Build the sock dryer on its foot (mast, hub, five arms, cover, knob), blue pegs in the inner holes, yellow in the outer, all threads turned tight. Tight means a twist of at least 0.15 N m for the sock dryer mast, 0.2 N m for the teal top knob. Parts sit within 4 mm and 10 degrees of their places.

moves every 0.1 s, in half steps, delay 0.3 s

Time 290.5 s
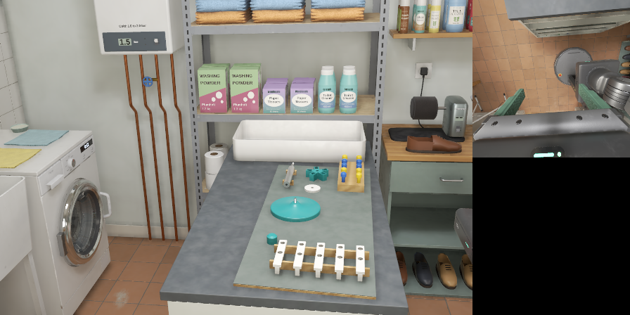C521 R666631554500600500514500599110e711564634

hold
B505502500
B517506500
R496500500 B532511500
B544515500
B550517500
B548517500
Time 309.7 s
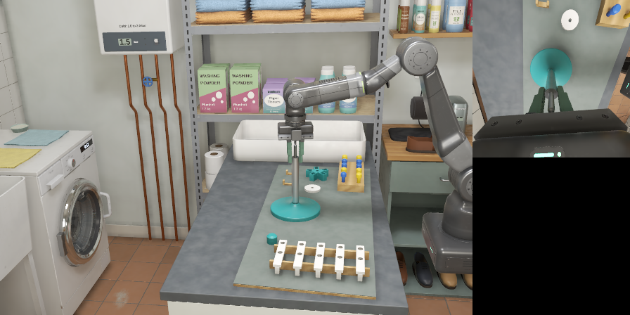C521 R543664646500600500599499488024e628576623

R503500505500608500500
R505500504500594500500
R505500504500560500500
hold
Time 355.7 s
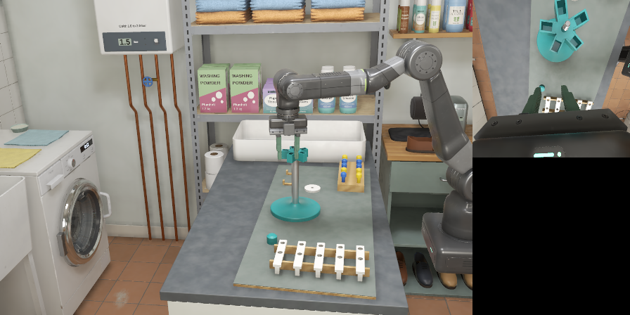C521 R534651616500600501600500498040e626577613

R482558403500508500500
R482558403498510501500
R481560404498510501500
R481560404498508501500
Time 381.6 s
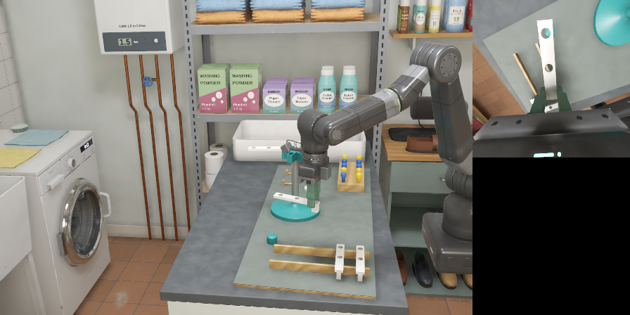C521 R548668578500600500541500591021e632576597

R503460581503396501500
R503460581500394500500
R504464582500394500500
R503466585501396502500
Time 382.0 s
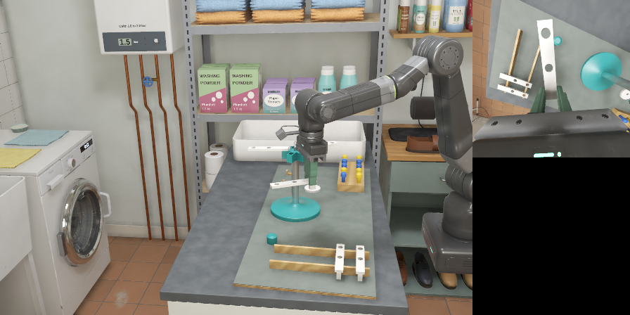C521 R548659595500600500466500594021e636573605

R503466585503396501500
R503466585503396501500
R504468582500396500500
R504468582500396500500
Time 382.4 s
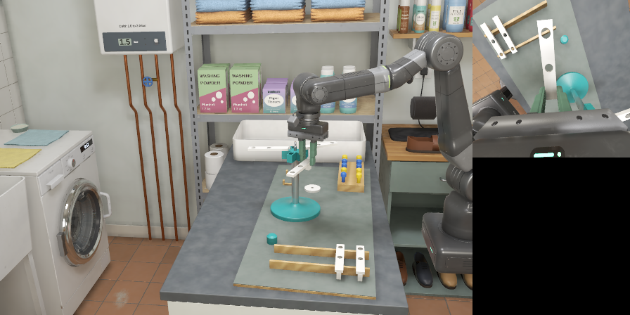C521 R549651613500600499410500544021e639571612

R503472581501400502500
R504484575503408501500
R504508549502440499500
R503528520500472500500
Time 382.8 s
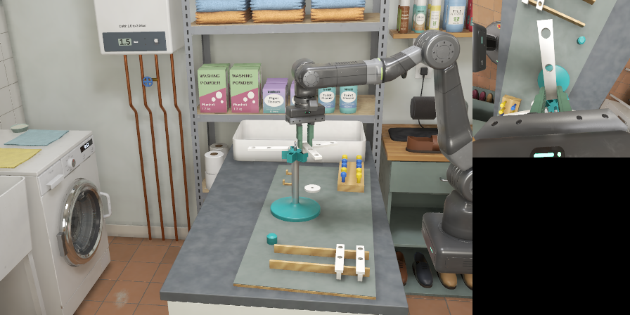C521 R549644631500600499405500469021e639571617

R502524503
hold
hold
hold
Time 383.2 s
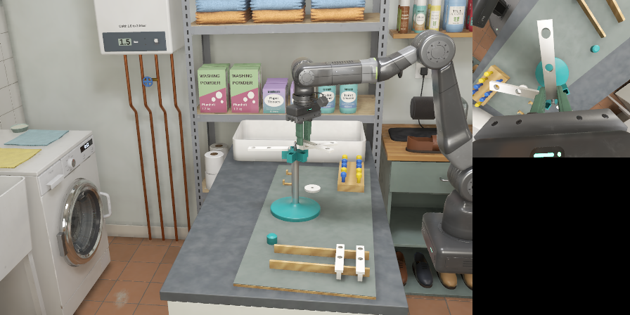C521 R549646640500600500423500437021e638571620

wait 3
R502500499
hold
hold
R503498498
hold
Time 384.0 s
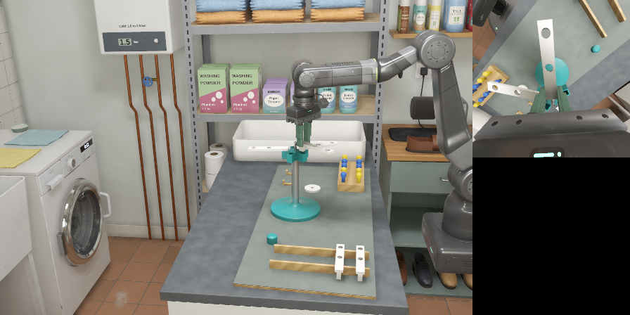C521 R549647640500600500423500436021e638571620

R502498499500498500500
R502500499502496499500
R502504499
R503508498
R502510499
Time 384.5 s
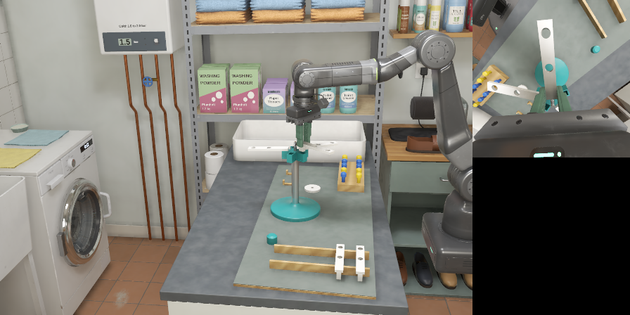C521 R549647639500600500424500435021e638571620

R503510501
R503510501
R503510501
R502510499
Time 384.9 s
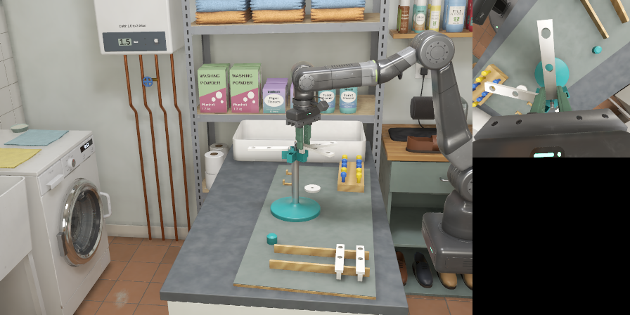C521 R549649639501600501424501435021e637572620

R502510499501500502500
R504510500
R504508500
R503508501
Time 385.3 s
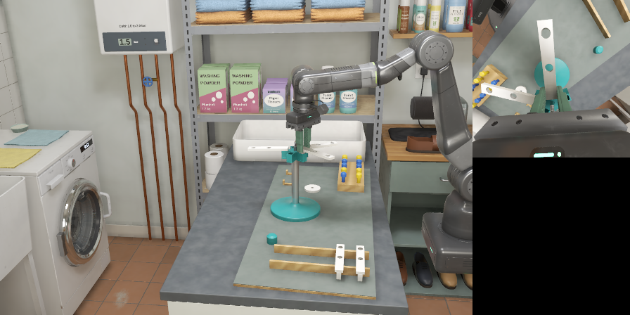C521 R549652639501600501424501435021e637572620

hold
R503502501
hold
hold
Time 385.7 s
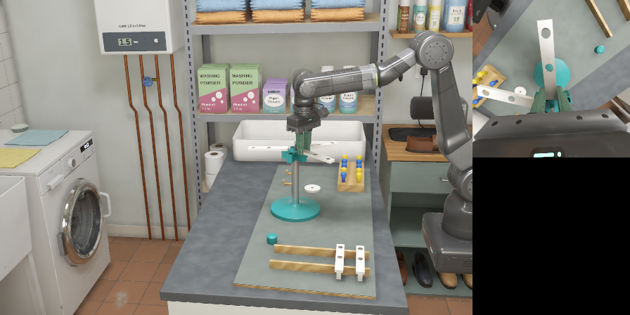C521 R549654639500600501424501435021e637572620

R502498499500500500519
hold
hold
R503500501
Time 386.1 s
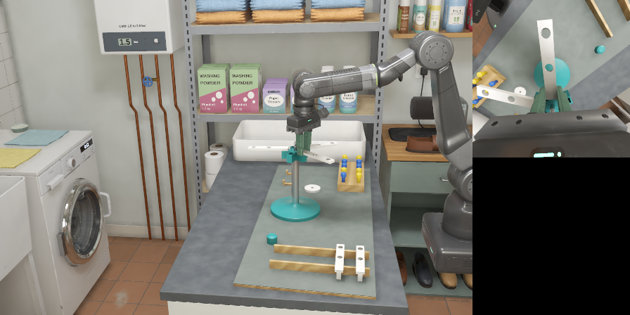C521 R549655639500600501424501435021e637572620

hold
hold
R503496501
R502476499
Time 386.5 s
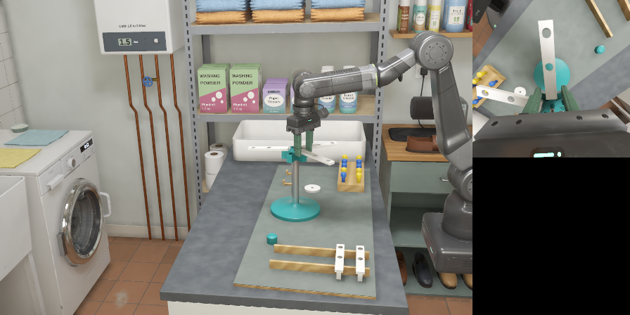C521 R549655639500600501424501435040e636572620

R502454496500502500500
R507452470500532500500
R512464436500570500500
R512480413500592500500
R513494407498598501500
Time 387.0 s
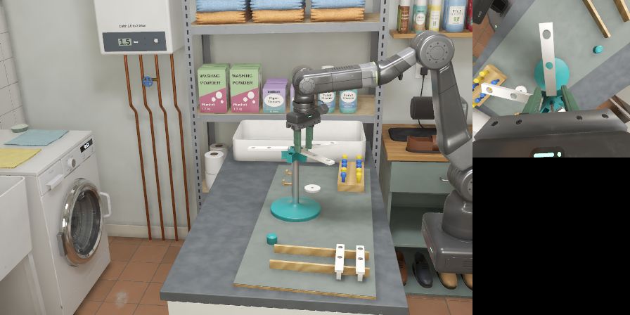C521 R549650639500600501424501435040e637571620

R514506412498600501500
R513514414498602501500
R514524416498602501500
R513532419500600500500
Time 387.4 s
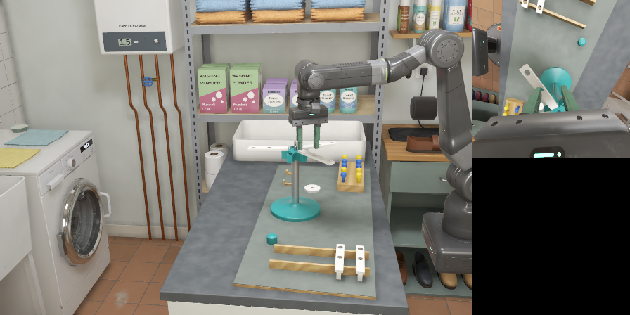C521 R551645623500600501400500490040e642570615

R513538422499600498500
R511546423497602499500
R512550424498602501500
R513550426498600501500
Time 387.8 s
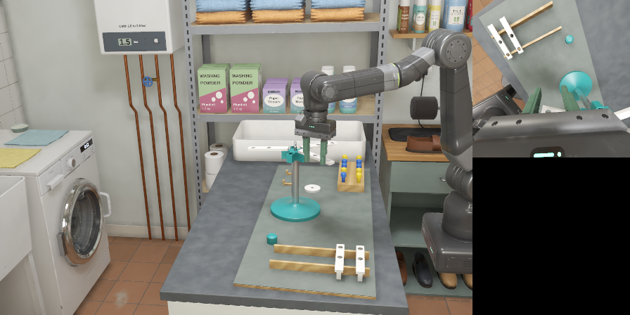C521 R554650604500600501420500560040e643570610

R513548426498600501500
R511548427498602501500
R510550425500602500500
R512550424500600500500
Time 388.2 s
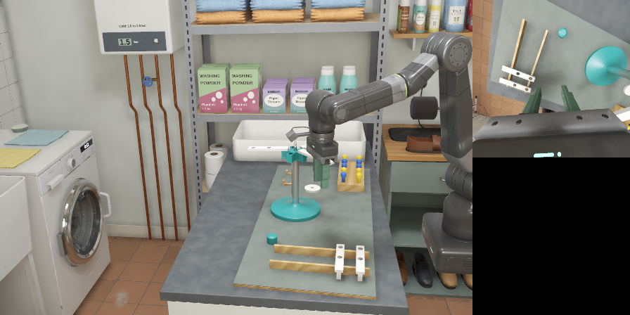C521 R556661588500600500483500598040e641571605

R512550424498600501500
R511548427498600501500
R511550427498602501500
R511550427498602501500
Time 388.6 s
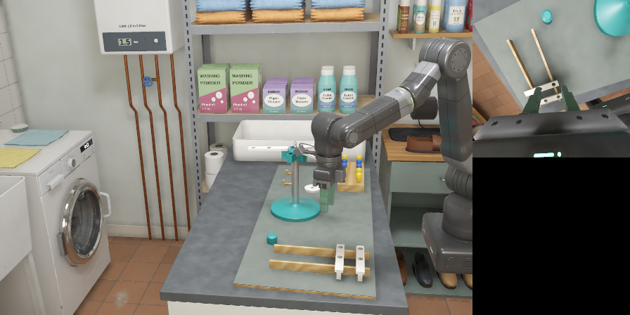C521 R558672571500600501554499584040e638574597

R513552429498598501500
R511556434498590501500
R508554455500562500500
R505548481498528501500
